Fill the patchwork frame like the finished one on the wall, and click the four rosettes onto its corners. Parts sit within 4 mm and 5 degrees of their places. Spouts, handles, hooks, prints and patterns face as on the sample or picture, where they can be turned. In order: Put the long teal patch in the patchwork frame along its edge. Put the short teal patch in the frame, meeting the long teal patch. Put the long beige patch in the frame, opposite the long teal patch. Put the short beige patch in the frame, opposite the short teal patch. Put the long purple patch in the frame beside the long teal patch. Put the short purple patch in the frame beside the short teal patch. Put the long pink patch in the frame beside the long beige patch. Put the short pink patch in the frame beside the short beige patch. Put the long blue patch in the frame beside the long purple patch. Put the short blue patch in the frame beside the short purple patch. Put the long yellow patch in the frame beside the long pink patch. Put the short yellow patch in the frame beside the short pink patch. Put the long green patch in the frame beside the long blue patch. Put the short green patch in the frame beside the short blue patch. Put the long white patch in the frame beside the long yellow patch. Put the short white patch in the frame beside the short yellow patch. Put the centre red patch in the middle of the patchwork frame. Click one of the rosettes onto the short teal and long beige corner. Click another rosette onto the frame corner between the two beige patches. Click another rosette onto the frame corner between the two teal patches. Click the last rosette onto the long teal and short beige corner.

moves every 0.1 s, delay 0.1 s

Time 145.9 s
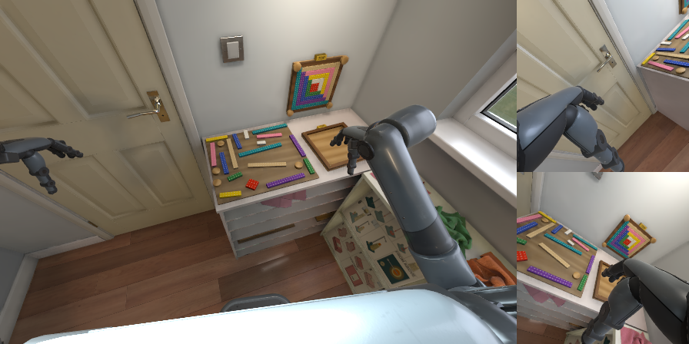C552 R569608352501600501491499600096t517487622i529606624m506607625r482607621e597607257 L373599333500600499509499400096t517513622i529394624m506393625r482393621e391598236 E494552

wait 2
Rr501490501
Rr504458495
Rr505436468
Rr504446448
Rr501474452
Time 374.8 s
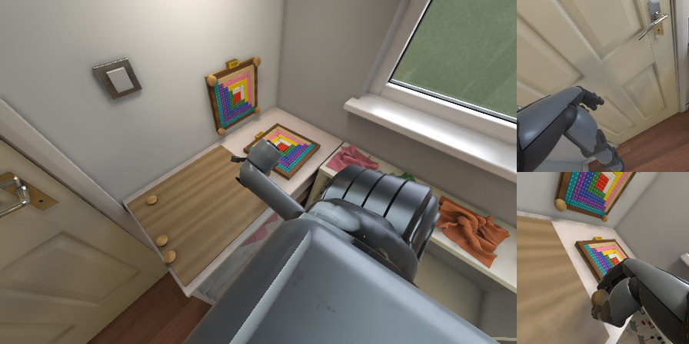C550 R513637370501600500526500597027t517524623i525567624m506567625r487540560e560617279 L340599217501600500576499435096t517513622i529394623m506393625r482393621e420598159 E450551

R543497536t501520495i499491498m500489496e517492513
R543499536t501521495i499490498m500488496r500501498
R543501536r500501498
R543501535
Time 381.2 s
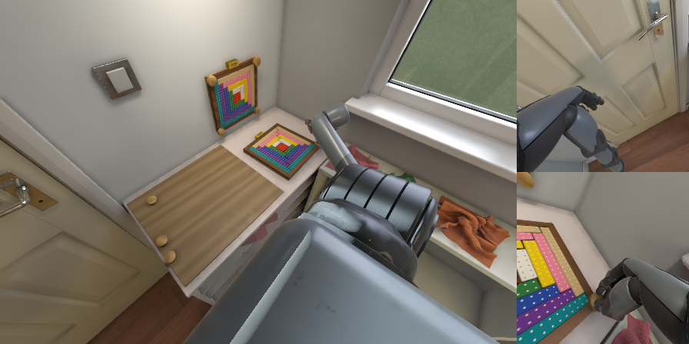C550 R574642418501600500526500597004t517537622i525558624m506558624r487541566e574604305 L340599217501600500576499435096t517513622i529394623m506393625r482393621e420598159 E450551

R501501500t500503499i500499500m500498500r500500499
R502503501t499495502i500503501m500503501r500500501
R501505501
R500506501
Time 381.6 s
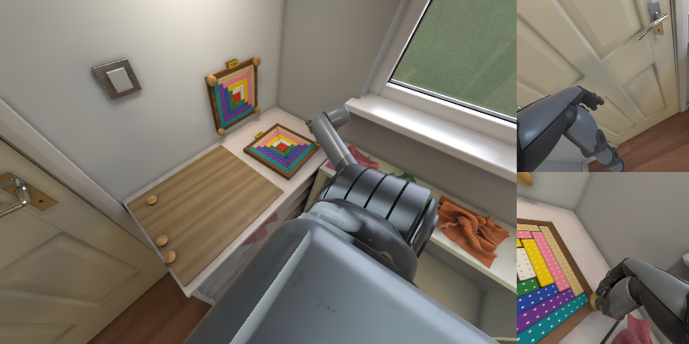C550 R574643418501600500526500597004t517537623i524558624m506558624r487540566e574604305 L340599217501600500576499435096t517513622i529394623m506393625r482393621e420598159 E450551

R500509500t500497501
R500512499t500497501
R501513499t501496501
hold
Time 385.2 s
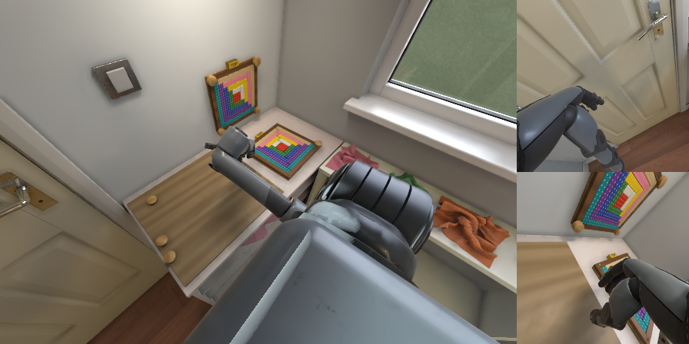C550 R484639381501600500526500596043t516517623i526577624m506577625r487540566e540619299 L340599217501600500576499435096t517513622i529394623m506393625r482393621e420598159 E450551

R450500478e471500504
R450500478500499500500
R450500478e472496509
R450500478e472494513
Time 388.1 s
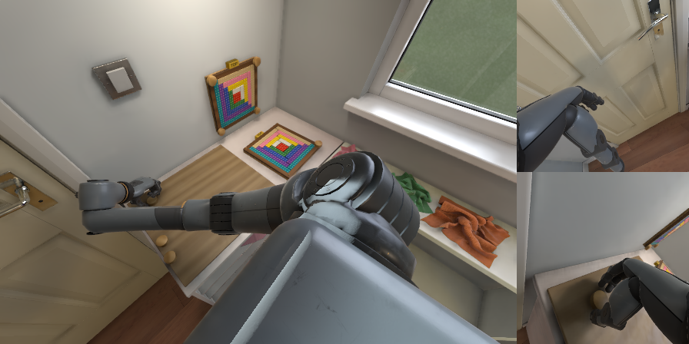C550 R403651348501600499526500597043t516517623i526576624m506576625r487540566e485600305 L340599217501600500576499435096t517513622i529394623m506393625r482393621e420598159 E450551

Rm500495500
Rt500504500i500496500m500495500
Rt500503500i500496500m500495500
Rt500503500m500495500
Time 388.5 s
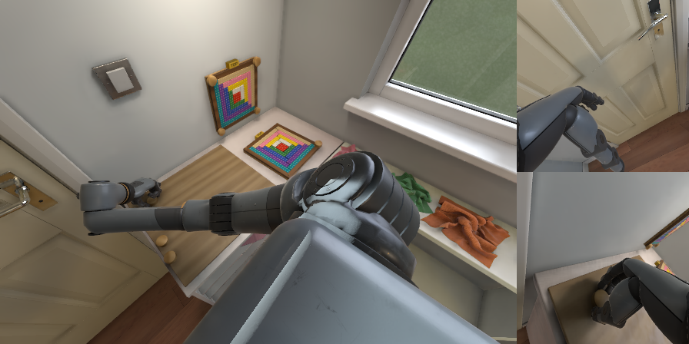C550 R403651348501600499525501597033t517522623i526571624m506571625r487540566e485600305 L340599217501600500576499435096t517513622i529394623m506393625r482393621e420598159 E450551

Rt500498500i500497500m500500499
Ri500497500m500501499
Ri500497500
R500499500i500496500
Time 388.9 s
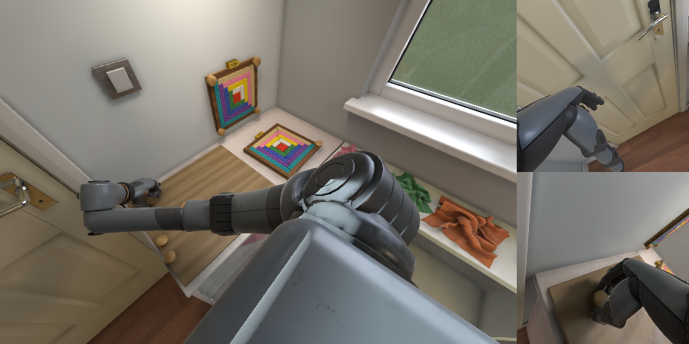C550 R403651348501600499525501597033t516520623i525568624m506571624r487540566e485600305 L340599217501600500576499435096t517513622i529394623m506393625r482393621e420598159 E450551

R501491500
R502481501i500496500
R508473507i500496500
R517469515i500496500
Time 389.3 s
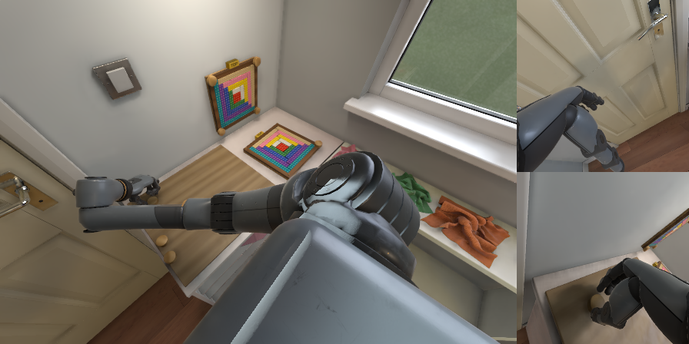C550 R405644349501600499525500597031t516520623i525564624m506571624r487540566e487600307 L340599217501600500576499435096t517513622i529394623m506393625r482393621e420598159 E450551

R528475525500499500500i500496500
R535485531i500496500
R539493535500499499500i500496500e532510520
R539497536500499499500i500496500
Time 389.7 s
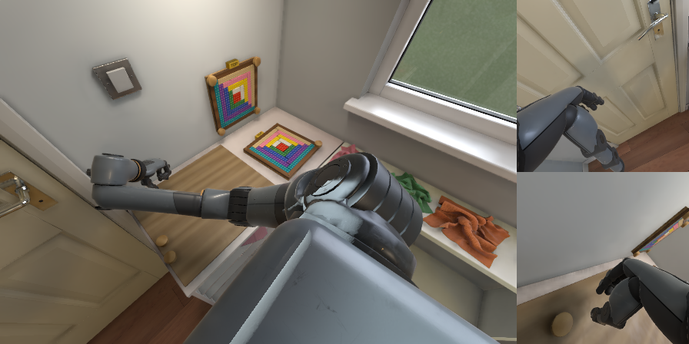C550 R419636361501600500524500597028t516520623i525559624m506571624r487540566e498605314 L340599217501600500576499435096t517513622i529394623m506393625r482393621e420598159 E450551

R539499536500499500500i500496500
R539500535500499500500i500496500
R539500535500499500500i500496500
R539500536500499500500t500502500i500498500
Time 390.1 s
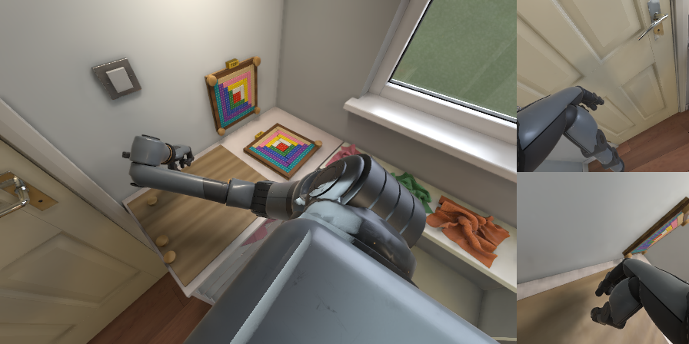C550 R434636375501600500522500597026t516520623i524555625m506571624r487540566e509607318 L340599217501600500576499435096t517513622i529394623m506393625r482393621e420598159 E450551

R539501536500498500500t501510499i500497499m500497500r500500499e531499513
R539501536t500503500i500498500m500499500r500500501e531497513
R540500536t500505500m500496500
R540500536500499500500t500504501m500496501r500500501
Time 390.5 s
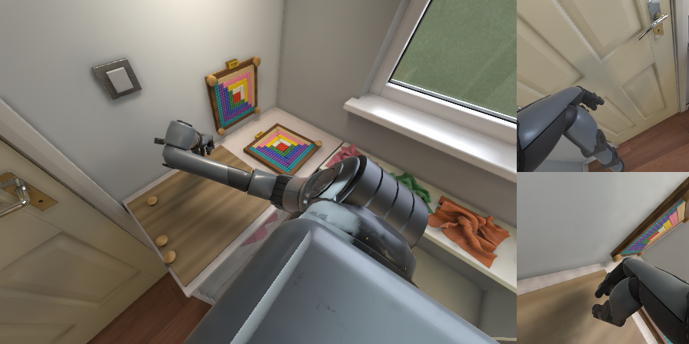C550 R454636392501600500521500598019t517525623i524552625m506569624r487540567e526607324 L340599217501600500576499435096t517513622i529394623m506393625r482393621e420598159 E450551

R539500535i500499500
R539500535500499500500t500505500m500496500
R539500535t500506500m500494500
R540501536500499500500t500506500m500494500e522491509
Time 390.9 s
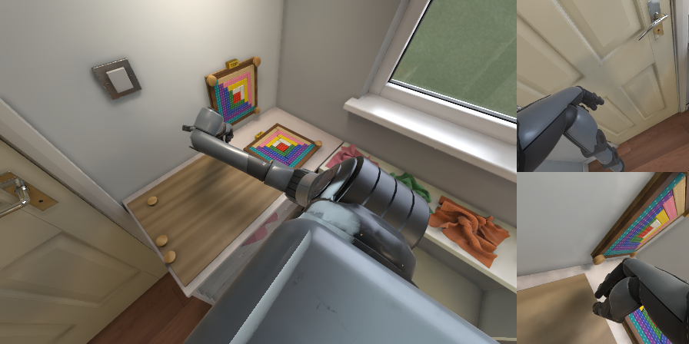C550 R469636405501600499519500598011t517530624i524551625m506564625r487540567e533606326 L340599217501600500576499435096t517513622i529394623m506393625r482393621e420598159 E450551

R540501536t500505500m500495500e521489509
R540500536501499500500t500505500m500494500e518490508
R539500536501498500500t500505500m500494500e515490508
R539500535t500505500m500494500e513489509
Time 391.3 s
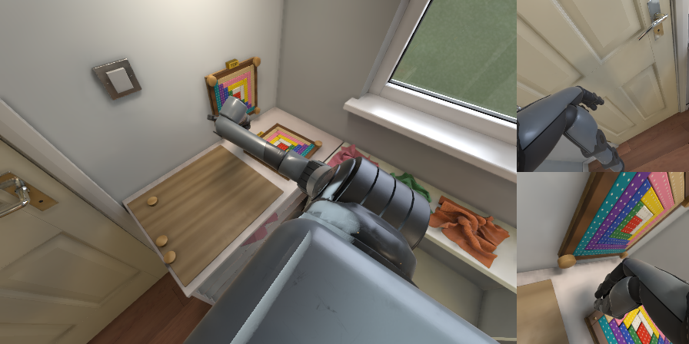C550 R487636421501600500517500599001t517536624i524551625m506557625r487540567e542601329 L340599217501600500576499435096t517513622i529394623m506393625r482393621e420598159 E450551

R540500535t500505500m500495500
R540500536500499500500t501509497i500496499m500496498r500500499
R539500536t502516494i499492497m500493496r500500497
R539500536501499500500
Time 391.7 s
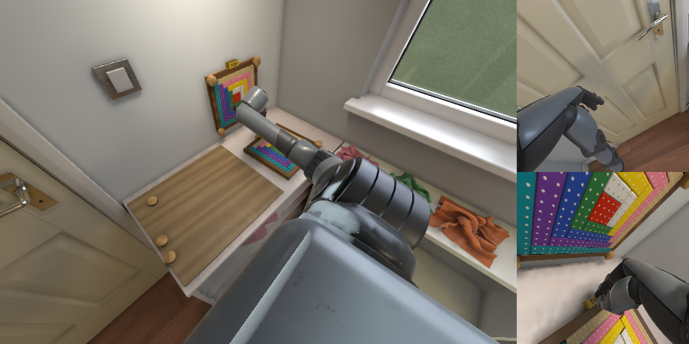C550 R507636438501600499515501599000t517542623i524552625m506551624r487540566e547595335 L340599217501600500576499435096t517513622i529394623m506393625r482393621e420598159 E450551

R540500536501499500500t501507498i500495498m500498499r500500497
R540501535t501502500i500497499m500500501r500500497
R536504533501499500500t500502499i500498499r500500497
R531507529r500500497
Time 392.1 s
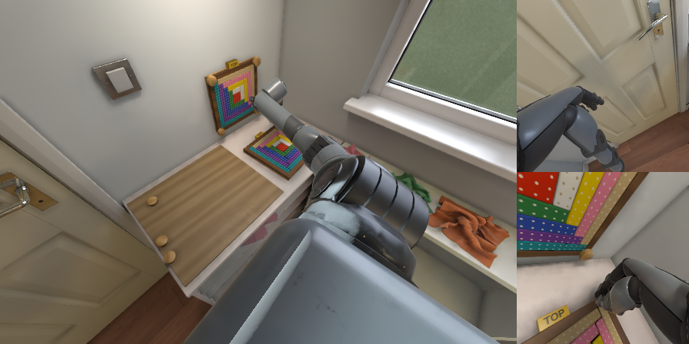C550 R524637453500600500514500599000t517541624i524552625m506551624r487540562e544587341 L340599217501600500576499435096t517513622i529394623m506393625r482393621e420598159 E450551

R520511518501499499500t500502498i500498499r500501498
R508513508t500503499m500500499r500501500
R502511502
R500505500
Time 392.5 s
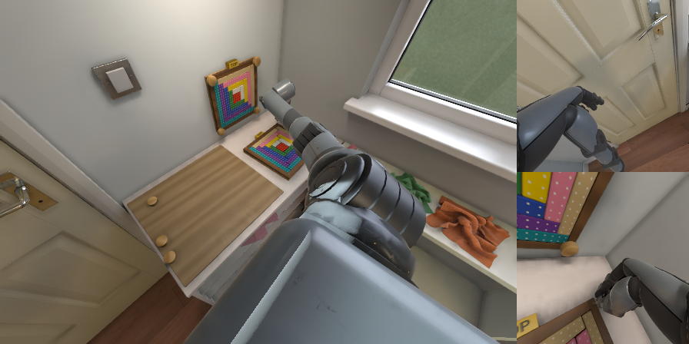C550 R530641458501600500513500599000t516541623i524552625m506551624r487541561e539583344 L340599217501600500576499435096t517513622i529394623m506393625r482393621e420598159 E450551

R499502500t501503499
hold
R500500500
hold
hold
